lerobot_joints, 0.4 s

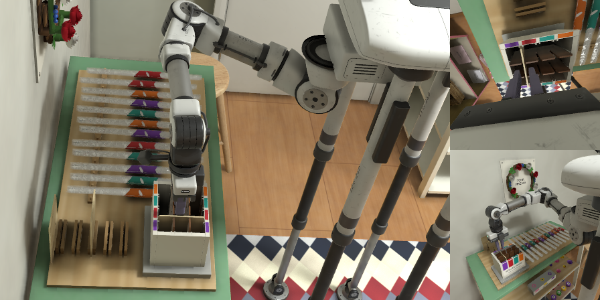R joints 21 104 -87 116 -75 86 92, 574 271 194, -1 0 -100, 6 -100 0, 17. Torso joints 642. Base. Camera 688 1304 1366, -13 -71 -69, -99 6 13
{"j1.pos": 20.5, "j2.pos": 104.4, "j3.pos": -87.3, "j4.pos": 116.4, "j5.pos": -75.2, "j6.pos": 86.1, "j7.pos": 92.3, "grip.pos": 16, "t1.pos": 641.8, "forward.pos": 0.0, "left.pos": 0.0, "turn_left.pos": 0.0}

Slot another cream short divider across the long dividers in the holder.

{"j1.pos": 21.3, "j2.pos": 102.7, "j3.pos": -86.7, "j4.pos": 111.0, "j5.pos": -76.4, "j6.pos": 88.8, "j7.pos": 69.9, "grip.pos": 19, "t1.pos": 641.8, "forward.pos": -0.1, "left.pos": -0.1, "turn_left.pos": 0.0}
